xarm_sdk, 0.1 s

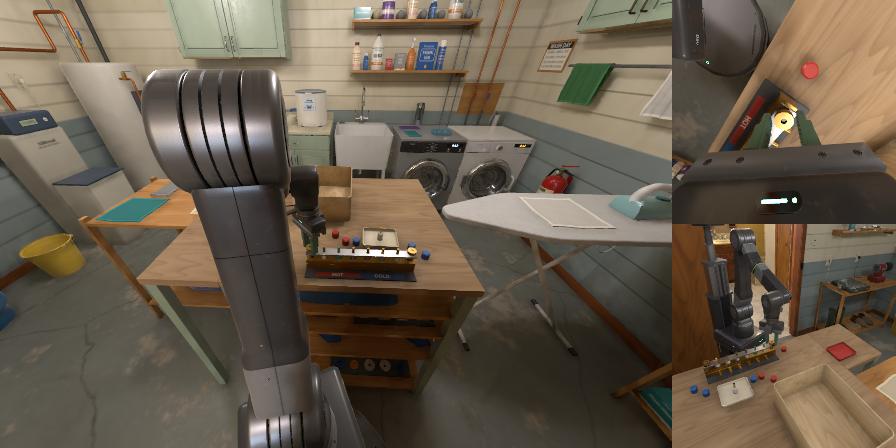R 437 -140 947, 0 0 -100, 95 31 0, 35. Base. Camera -87 -31 1415, 76 -28 -58, -35 -94 0
arm.set_servo_cartesian([437.1, -139.6, 947.4, -179.8, -0.2, 108.1])
arm.set_gripper_position(272)
base.move(0.0, 0.0, 0.0)

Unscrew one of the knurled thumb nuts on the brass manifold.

arm.set_servo_cartesian([436.9, -138.9, 947.4, -179.8, 0.1, 79.1])
base.move(-0.1, -0.2, 0.0)
